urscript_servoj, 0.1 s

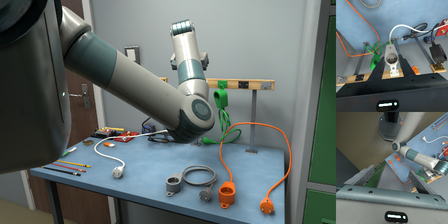R joints 117 0 -74 75 -66 111 -96, 513 101 637, 0 0 -100, 0 100 0, 128. L joints 48 -16 44 119 134 104 158, 595 484 293, 37 37 -85, -70 71 1, 49. Torso joints 866. Camera 149 -390 494, 33 90 -28, 93 -36 -5
servoj([2.0494, -0.0060, -1.2867, 1.3176, -1.1501, 1.9334, -1.6707]) # right
rq_move(0) # right
servoj([0.8441, -0.2775, 0.7593, 2.0758, 2.3426, 1.8066, 2.7509]) # left
rq_move(157) # left
set_torso([0.866])

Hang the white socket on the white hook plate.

servoj([2.0493, -0.0054, -1.2866, 1.3197, -1.1496, 1.9330, -1.6691]) # right
servoj([0.8822, -0.2777, 0.7964, 2.0498, 2.3320, 1.7888, 2.7316]) # left
rq_move(177) # left
